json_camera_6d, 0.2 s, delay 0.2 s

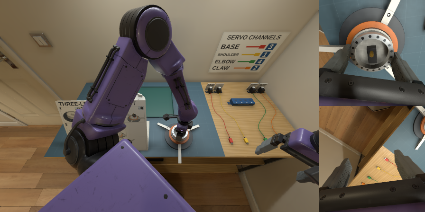R 345 161 334, 0 62 79, -73 -54 42, 94. L 119 145 665, 0 62 78, 32 -74 59, 87. Base. Head 43 52. Camera 1479, 0 -62 -79
{"right": {"position": [0.345, 0.161, 0.334], "rotation": [-0.682, 0.576, -0.450, -0.731, -0.537, 0.421], "gripper": 0.094}, "left": {"position": [0.119, 0.145, 0.665], "rotation": [-0.947, -0.254, 0.196, 0.321, -0.742, 0.588], "gripper": 0.087}, "base": [0.000, 0.000, 0.000], "head": [0.749, 0.906]}

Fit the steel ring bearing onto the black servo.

{"right": {"position": [0.345, 0.161, 0.334], "rotation": [-0.682, 0.576, -0.450, -0.731, -0.537, 0.421], "gripper": 0.094}, "left": {"position": [0.118, 0.150, 0.671], "rotation": [-0.947, -0.254, 0.196, 0.321, -0.742, 0.588], "gripper": 0.077}, "base": [0.000, 0.000, 0.000], "head": [0.748, 0.907]}
